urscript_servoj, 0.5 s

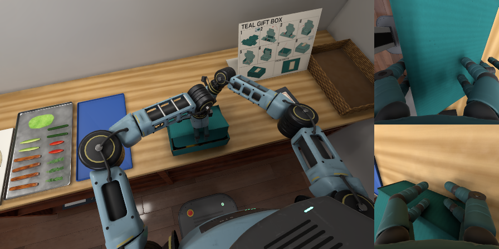R joints 76 17 -84 52 -76 68 -68, 602 -33 916, 1 50 -87, 10 -86 -49, 28, tips 19 -22 131, 19 22 131, -19 22 131, -19 -22 131. L joints 103 16 -103 90 -78 80 71, 459 3 996, 1 0 -100, 100 -3 1, 88, tips 19 51 131, 19 -54 131, -19 -53 131, -19 50 131. Torso joints 721. Base. Camera 171 106 1681, 41 -8 -91, -24 -97 -2
servoj([1.3302, 0.2997, -1.4575, 0.9027, -1.3239, 1.1789, -1.1843]) # right
rq_move(192) # right
set_thumb([0.019, -0.022, 0.131]) # right
set_index([0.019, 0.022, 0.131]) # right
set_middle([-0.019, 0.022, 0.131]) # right
set_ring([-0.019, -0.022, 0.131]) # right
servoj([1.7895, 0.2725, -1.7979, 1.5794, -1.3694, 1.3971, 1.2411]) # left
rq_move(54) # left
set_thumb([0.019, 0.051, 0.131]) # left
set_index([0.019, -0.054, 0.131]) # left
set_middle([-0.019, -0.053, 0.131]) # left
set_ring([-0.019, 0.050, 0.131]) # left
set_torso([0.721])
set_base([0.000, 0.000, 0.0000])

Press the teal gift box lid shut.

servoj([1.8337, 0.3181, -1.8800, 1.8493, -1.6166, 1.2652, 1.5072]) # left
rq_move(93) # left
set_index([0.019, -0.048, 0.132]) # left
set_middle([-0.019, -0.047, 0.131]) # left
set_ring([-0.019, 0.051, 0.131]) # left
set_base([0.000, 0.000, -0.0003])
